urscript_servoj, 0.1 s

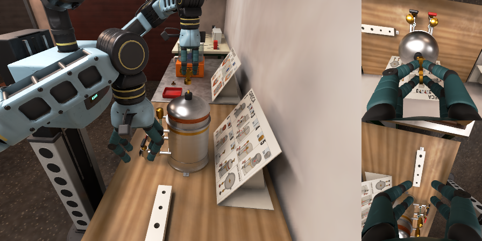R joints 133 78 -106 121 -69 107 36, 361 -316 330, 0 0 -100, -99 -16 0, 36, tips 19 -26 131, 19 26 131, -19 26 131, -19 -26 131. L joints 126 15 -98 77 -56 100 158, 454 27 403, 0 1 -100, -10 100 1, 1, tips 19 7 130, 19 -10 130, -19 -9 131, -19 8 131. Torso joints 653. Base. Camera 492 -646 634, -9 83 -55, 100 10 -2
servoj([2.3134, 1.3648, -1.8503, 2.1145, -1.2038, 1.8723, 0.6205]) # right
rq_move(173) # right
set_thumb([0.019, -0.026, 0.131]) # right
set_index([0.019, 0.026, 0.131]) # right
set_middle([-0.019, 0.026, 0.131]) # right
set_ring([-0.019, -0.026, 0.131]) # right
servoj([2.2075, 0.2632, -1.7191, 1.3437, -0.9781, 1.7381, 2.7498]) # left
rq_move(253) # left
set_thumb([0.019, 0.007, 0.130]) # left
set_index([0.019, -0.010, 0.130]) # left
set_middle([-0.019, -0.009, 0.131]) # left
set_ring([-0.019, 0.008, 0.131]) # left
set_torso([0.653])
set_base([0.000, 0.000, 0.0000])

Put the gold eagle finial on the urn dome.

servoj([2.3142, 1.3623, -1.8488, 2.1147, -1.2001, 1.8723, 0.6239]) # right
set_thumb([0.019, -0.026, 0.130]) # right
set_index([0.019, 0.026, 0.130]) # right
set_middle([-0.019, 0.025, 0.130]) # right
set_ring([-0.019, -0.025, 0.130]) # right
servoj([2.2207, 0.2330, -1.7659, 1.3314, -0.9538, 1.6875, 2.8276]) # left
rq_move(254) # left
set_thumb([0.019, -0.019, 0.112]) # left
set_index([0.019, 0.031, 0.095]) # left
set_middle([-0.019, 0.032, 0.094]) # left
set_ring([-0.019, -0.033, 0.095]) # left
set_base([0.000, 0.000, -0.0002])
